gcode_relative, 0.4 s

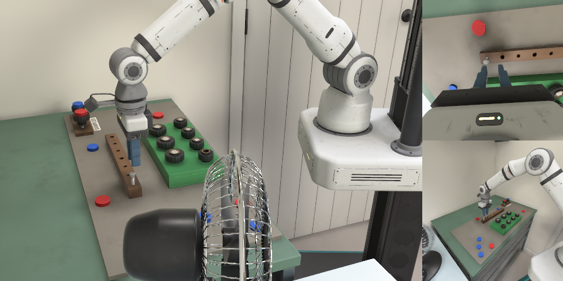R 613 267 101, 1 0 -100, 37 -93 0, 25. Camera 423 1285 658, 1 -89 -45, -100 -1 1

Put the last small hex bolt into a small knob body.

G91 G1 X2.1 Y12.8 Z-7.5 A-0.3 B0.1 C0.0 S24.9
